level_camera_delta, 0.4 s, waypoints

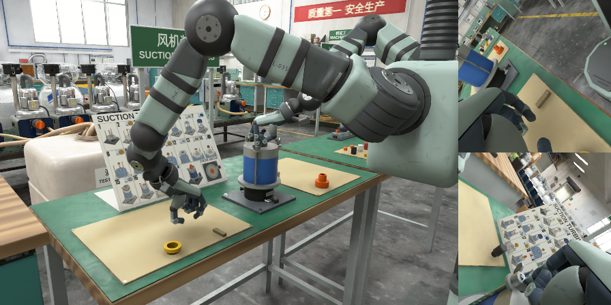R 85 233 963, -29 95 7, -95 -30 12, 0, tips 18 37 67, 16 33 102, 5 37 62, -8 34 56. L -89 358 713, 0 100 0, -76 0 -66, 15, tips 14 -20 90, 14 -59 92, 6 -37 63, -8 -34 55. Base. Camera 416, 0 26 97, 100 -1 0

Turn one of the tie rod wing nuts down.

R495499478498497500500t500501500i499505502m500500500r500499500 L498501497501500500501t500500500i500499501m500500499r500500500 B500500500
